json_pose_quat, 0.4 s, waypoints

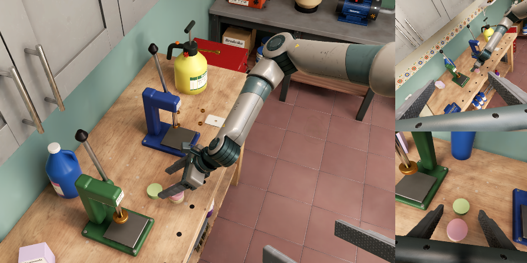R 609 -489 71, 61 -28 -74, -43 -90 -1, 84. L 478 1 557, 32 -80 -50, -94 -19 -29, 128. Camera 685 183 1031, -17 -66 -73, -97 26 0
{"right": {"position": [0.609, -0.489, 0.071], "rotation": [0.076, 0.911, -0.206, 0.350], "gripper": 0.084}, "left": {"position": [0.478, 0.001, 0.557], "rotation": [0.207, 0.624, -0.601, 0.454], "gripper": 0.128}}

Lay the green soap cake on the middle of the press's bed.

{"right": {"position": [0.649, -0.510, 0.021], "rotation": [0.074, 0.910, -0.202, 0.354]}, "left": {"rotation": [0.207, 0.624, -0.601, 0.455]}}
